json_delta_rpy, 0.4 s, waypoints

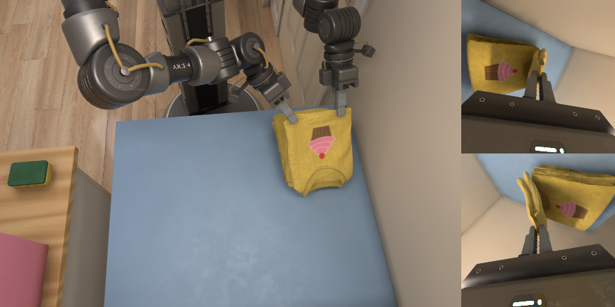R 456 83 953, 64 38 -66, -75 17 -63, 6. L 483 206 952, 63 -9 -77, 75 -17 63, 7. Camera 783 -210 1687, -37 14 -92, 38 93 -1

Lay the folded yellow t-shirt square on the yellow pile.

{"right": {"position": {"x": -60.3, "y": 15.4, "z": -66.0}, "rotation": {"roll": -2.2, "pitch": -9.5, "yaw": 0.3}, "grip": 0.05}, "left": {"position": {"x": -60.4, "y": 14.2, "z": -66.1}, "rotation": {"roll": -2.3, "pitch": -9.8, "yaw": 0.3}, "grip": 0.05}}
